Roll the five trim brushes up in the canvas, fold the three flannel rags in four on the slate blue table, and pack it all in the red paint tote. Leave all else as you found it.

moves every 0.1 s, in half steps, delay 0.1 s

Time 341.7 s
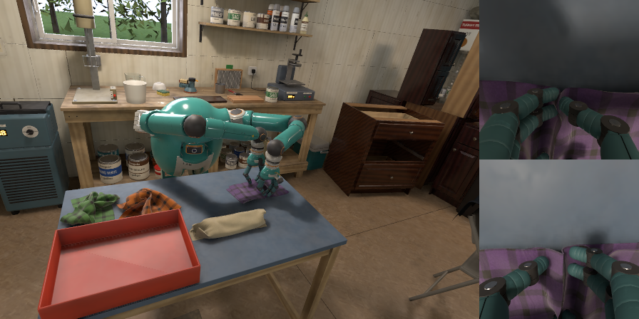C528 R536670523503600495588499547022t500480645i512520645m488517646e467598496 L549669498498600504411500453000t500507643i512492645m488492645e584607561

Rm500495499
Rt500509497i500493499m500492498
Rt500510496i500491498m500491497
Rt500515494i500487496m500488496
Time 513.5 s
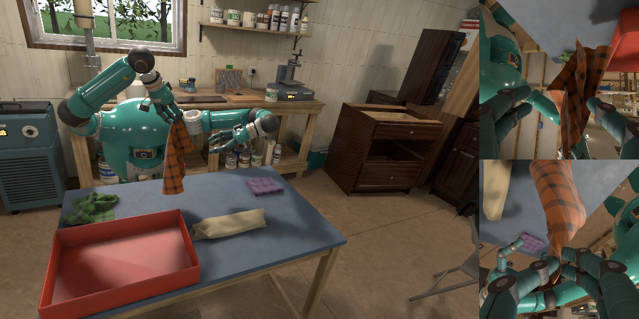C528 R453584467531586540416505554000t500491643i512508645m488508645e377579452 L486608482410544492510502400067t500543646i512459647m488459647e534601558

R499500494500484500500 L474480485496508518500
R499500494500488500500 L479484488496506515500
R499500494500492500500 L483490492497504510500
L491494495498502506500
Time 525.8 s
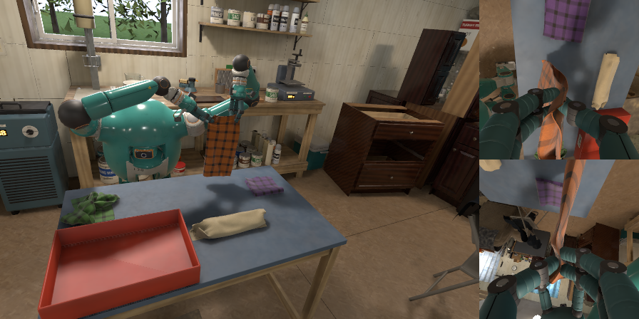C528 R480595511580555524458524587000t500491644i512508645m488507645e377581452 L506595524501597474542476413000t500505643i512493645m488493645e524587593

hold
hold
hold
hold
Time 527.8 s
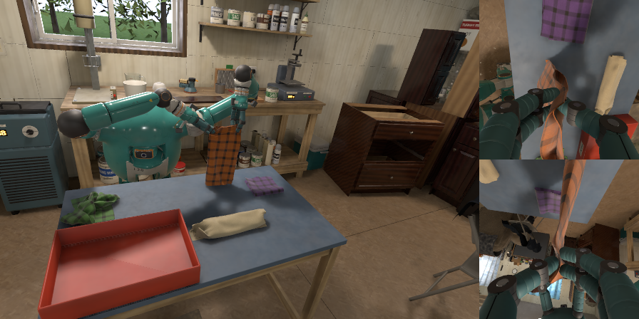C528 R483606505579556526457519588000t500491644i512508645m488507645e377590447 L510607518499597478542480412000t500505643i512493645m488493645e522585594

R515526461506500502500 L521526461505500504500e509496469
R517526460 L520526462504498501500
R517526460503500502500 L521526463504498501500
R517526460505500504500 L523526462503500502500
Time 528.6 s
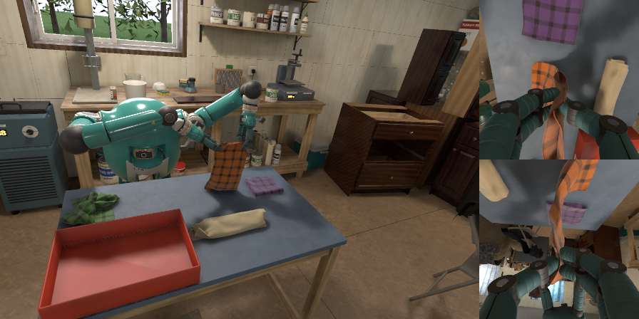C528 R491617489576558529457511589000t500491644i512508645m488507644e379602445 L517618502495599486543489411000t500505643i512493645m488493645e519574582

R515524458503500505500e507514498 L521526461503500502500
R515526461503500505500 L523526462504500501500
R515526461506502505500 L521526463504500501500
R515526458503502505500 L521526463504500501500
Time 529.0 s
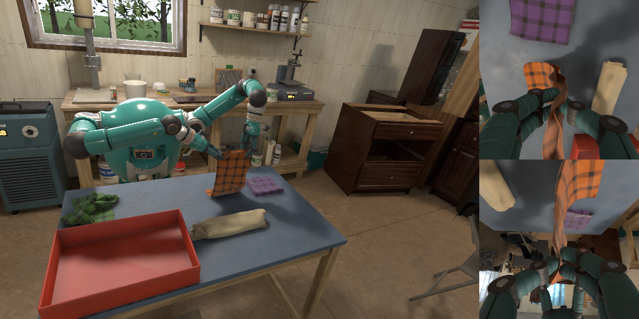C528 R494622481574559531456508589000t500491644i512508645m488507644e381605445 L521622495494599489543493410000t500505643i512493645m488493645e516571575

R515526458501500506500 L523528462e502506456
R515528461 L521530463e508516461
R515528461499500504500 L523530465502498501500e505514461
R514528460501502506500 L523528465e504514460
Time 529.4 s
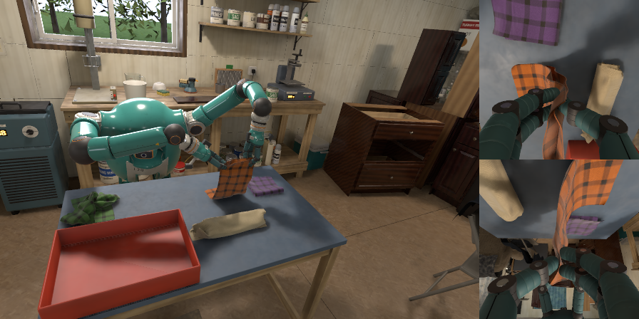C528 R498628473573561532456505590000t500491644i512508645m488507644e384610445 L524628486493599491543495410000t500505643i512493645m488493645e516571565

R514528460501502506500 L522530466e504516462
R514530463499500504500 L522530469e506518464
R510522467498500503500 L518524474t500483491e505518471
R506516477 L515518481e505514478
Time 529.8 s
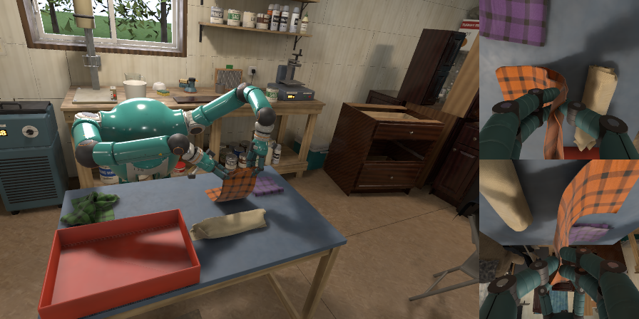C528 R502634466571563532456503590000t500491644i512508645m488507644e388613447 L528634479492599492543496410000t500505643i512493645m488493645e516574556

R501510486 L510510490m500514493
hold
Li500514493m500515493
hold
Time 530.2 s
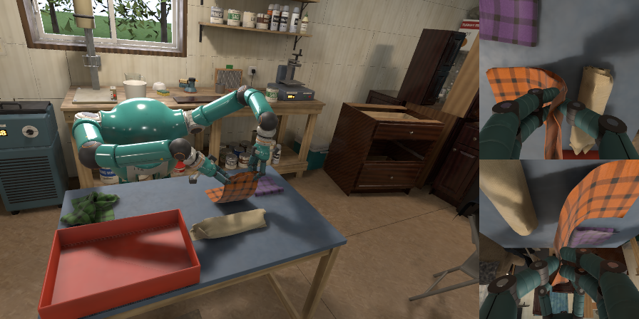C528 R503637463570564532456504590000t500491644i512508645m488506644e389614448 L529637476492599492543496410000t500505643i512493645m488492645e517575553

hold
hold
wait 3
R494504501498500503500 L502506507
R492510507496502505500 L497512513498498499500
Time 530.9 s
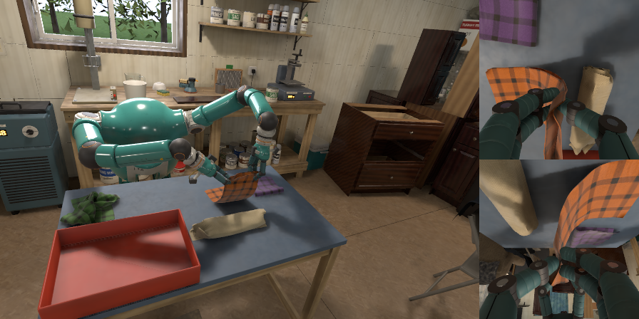C528 R503637463570564532456504590000t500491644i512508645m488506644e389614448 L529637476492599492543496410000t500505643i512493645m488492645e517575553

R490518513495502503500 L492518519497498498500
R486524517490500503500 L487524523494500498500
R484526520489500504500 L485524526492500497500
R484524523489502504500 L485524526492500497500
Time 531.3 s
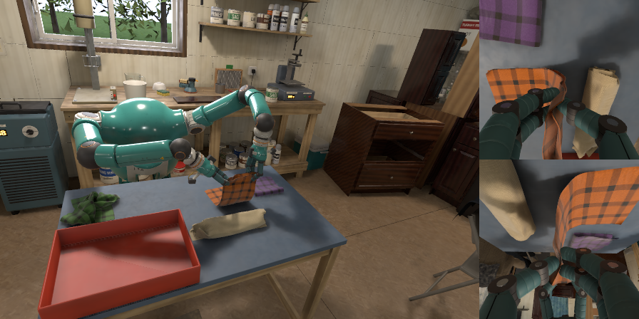C528 R501641467569567528456508590000t500491644i512508645m488506644e387614447 L527641480494599489543492410000t500505643i512493645m488493645e520577562

R483522525490502503500 L485522529494500495500
R482520526490502503500e491484495 L484522530494500495500
R482520526492502504500e488484496 L482520529495498496500
R482520526492500504500e494484498 L484520530495498496500
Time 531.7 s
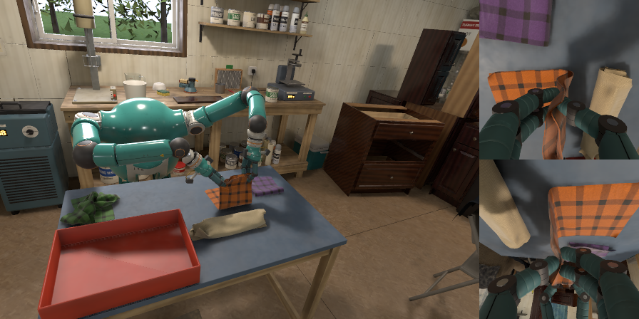C528 R498645471568569523457513589000t500491643i512508645m488506644e385613446 L524645485497599484543487410000t500505643i512493645m488493645e523580569

R483520525489500504500e496486499 L484522530494500495500
R482518526489502504500 L484522530492500497500
R482518526492502504500 L484520530
R480518525493502502500 L481520531497498498500
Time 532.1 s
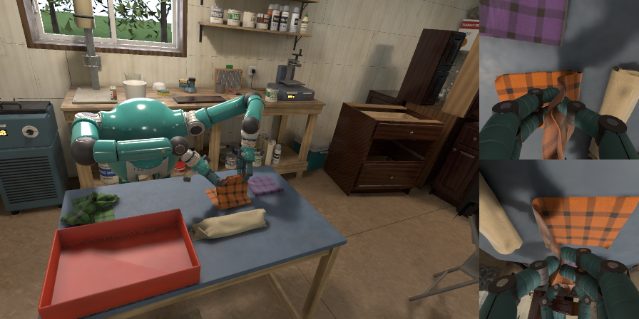C528 R495650477567572518457518589000t500491643i512508645m488506644e384610446 L520650491500598480542481411000t500505643i512493645m488493645e527588578

R480520525493502502500 L482520529497498495500
R482520526492500504500 L484520530
R482520526493500505500 L484520530497500498500
R482520526493502505500 L484520530497500498500
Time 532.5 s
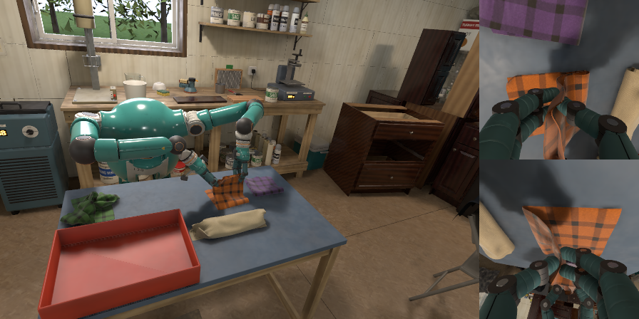C528 R491654483566574514457522588000t500491643i512508645m488506644e384609446 L516654497503597477542478412000t500505643i512493645m488493645e531599584

R482522526493502505500 L485522529498498496500
R483524525493502505500 L485524529
R484526520495502506500 L486526527
R485526519497502508500 L489526524501498498500
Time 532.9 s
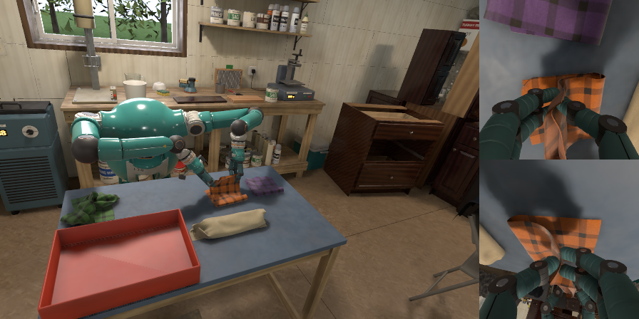C528 R487659489563577510458524587000t500491643i512508645m488506644e386609446 L512659503505597475542476413000t500505643i512493645m488493645e533611589

R488522516498502506500 L489524520
R490518510498502503500 L493518515501500498500
R493510505
L500502503
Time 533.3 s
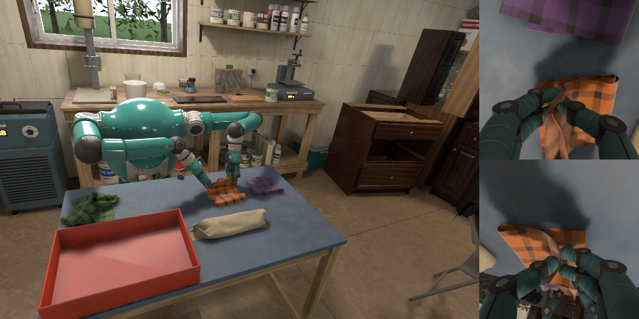C528 R485663492561579508458524587000t500491643i512508645m488506644e387609447 L509664507506597476542475413000t500505643i512493645m488493645e533616591

R497500498500500503500
hold
hold
R498500499i500485493 L502498504
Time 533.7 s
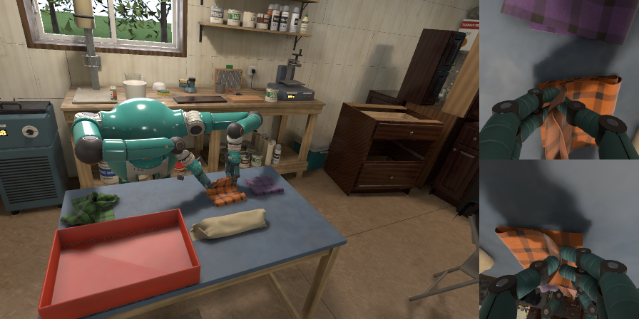C528 R485664493560579508457524587000t500491643i512508645m488506644e387610447 L509664507506597476542476412000t500505643i512493645m488493645e533616591

R497498500t500513494i500490496m500492497 L501498506t500489494i500510495m500510495
R496498502t500503499i500498499m500501500 L501500506t500500499i500501499m500501499
R495500503t500493502i500506501m500508502 L501500506t500509502i500494501m500494501
R496500505t500491502i500507501m500510502 L499500507t500513503i500491502m500491502
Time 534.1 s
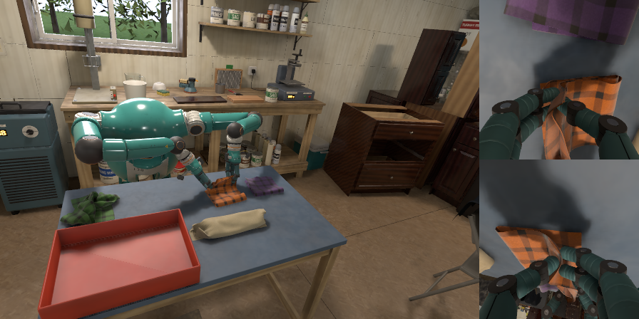C528 R484664493560579508457524587000t500491644i512509646m488507644e387609447 L509664508506597476542476412000t500505643i512492645m488492645e533617592

Ri500507501 L498500506
R499498504t500494500i500506500m500506501 L498500506t500508501i500493501m500493501
R498500506t500496500m500504500 Lm500496500
R498500506t500496500i500505500m500505500 L498500503t500504500i500495500m500496500
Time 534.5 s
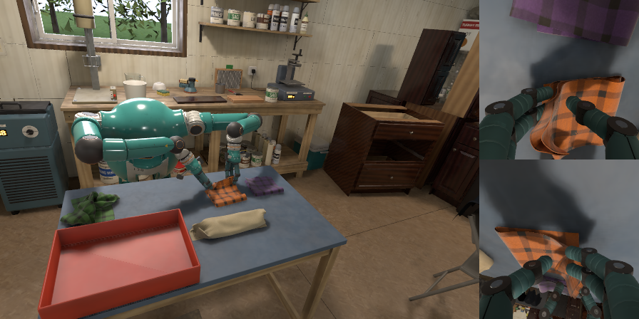C528 R483664494560580508458524587018t500482645i512517647m488517646e388609447 L509664509506597476542476412019t500519646i512483647m488483647e533619593

R498500506t500496500i500504500m500504500 L496500505
Rt500496500i500505500m500505500 L498500506t500504500i500496500m500496500
R499500504t500496500i500504500 L498500506
R498500506t500496500i500504500m500504500 Lt500505500i500495500m500495500
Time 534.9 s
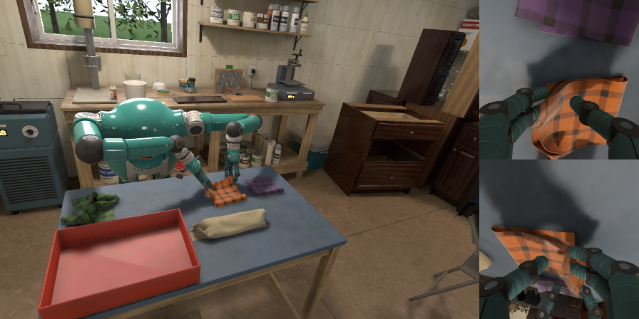C528 R483664495560580508458524587026t500478645i512521647m488521646e388609448 L508664510506597476542476413026t500522646i512479647m488479647e533620593

R496500505t500496500i500504500m500504500 L499500504t500503500i500497500
R498500503t500496500i500504500m500505500 L498500506t500505500i500495500m500495500
R498500503t500496500i500504500 L498500506t500503500
R498500506t500496500i500505500m500504500 L498500503t500505500i500495500m500495500
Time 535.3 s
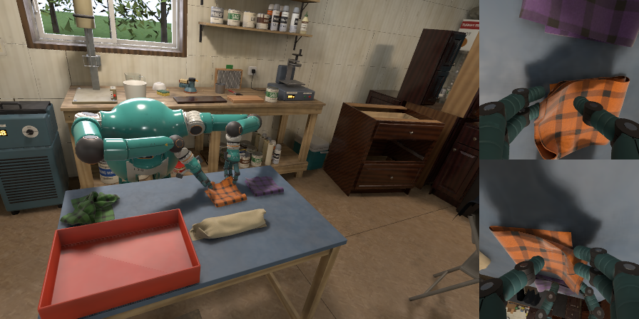C528 R483664496560580508458524587037t500472646i512527647m488527646e388609448 L508664511506597476542476412037t500528646i512474647m488474647e532621594

R498500506t500497500m500503500 L498500503
Ri500502500
hold
hold
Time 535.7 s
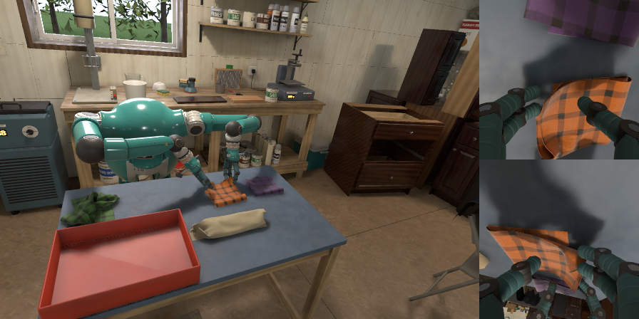C528 R482664497560580508458524587044t500469646i512530647m488530647e388609448 L507664512506597476542476412045t500532646i512470647m488470647e532622594

R497490500 L499492502
R493480499 L498480503
R490468500 L498470503
R487462500e488468499 L499462504
R486458499 L499460504
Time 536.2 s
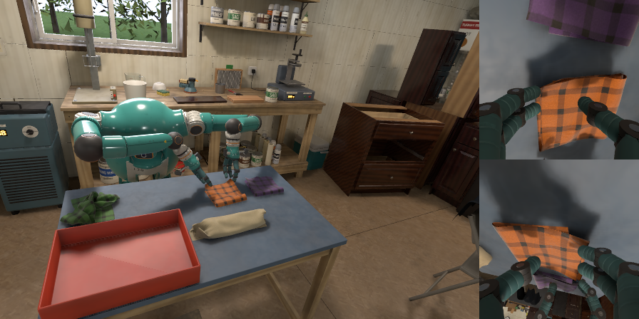C528 R481659497560580508458524587044t500469646i512530647m488530647e386605447 L507659512506597476542476412045t500532646i512470647m488470647e532620594

R485458496 L499458502
R483460492 L500460500
R483458489 L500460500
R482460488 L500458497
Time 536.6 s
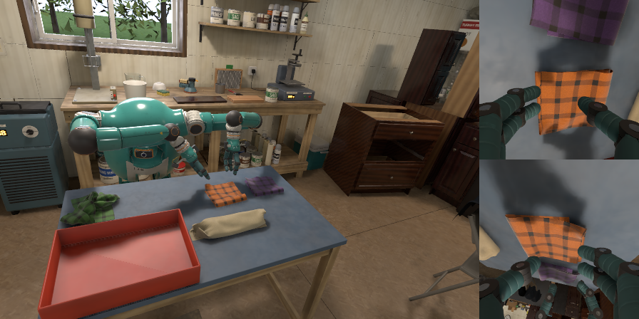C528 R478651496560580507458524587044t500469646i512530647m488530647e383600447 L507651513506597476542476413045t500532646i512470647m488470647e533618593

R482464488 L502460494
R484470488 L502468494
R489478491 L502478497
R495488496 L501488498
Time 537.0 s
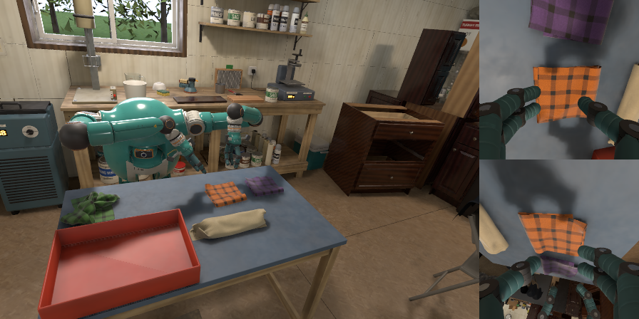C528 R474643493560580507458524587044t500469646i512530647m488530647e378596446 L507643512506597476542476413045t500532646i512470647m488470647e533613591

L500496500
hold
hold
R483498492500500503500 L485496490500500503500
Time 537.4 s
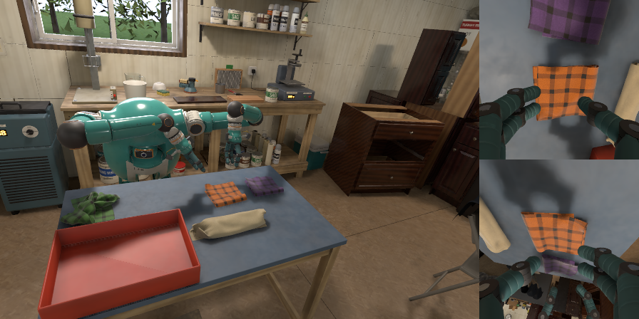C528 R473641493560580507458524587044t500469646i512530647m488530647e377596445 L507641512506597476542476412045t500532646i512470647m488470647e533612590

R464492484499502507500t500499500i500501500m500501500 L466492481502500504500t500501500i500499500
R441486474499502512500e451476492 L447488471502500504500
R426482467497502513500t500499500 L432484464503502505500m500499500
R419480464499502514500t500499500m500501500 L426484462504502508500
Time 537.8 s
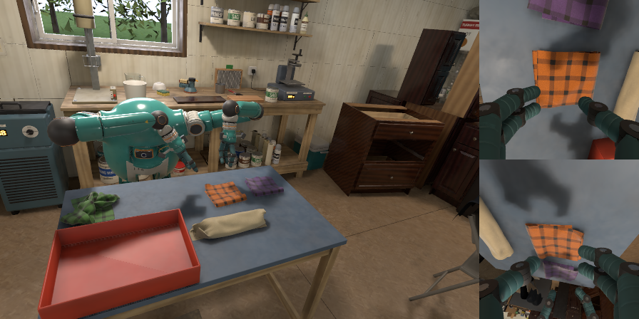C528 R464639488555583506457522588046t500468646i512531647m488531647e371593444 L499640508504597478543478412046t500532646i512469647m488470647e532603587

R418478465499502514500t500499500i500501500m500501500 L424482460504502508500t500501500i500499500m500498500
R419480464499504514500 L424484460504502508500
R420482465499504517500t500499500i500501500m500501500 L426484462504502508500t500501500i500498500e455424447
R420484465499502517500 L426488462504502508500
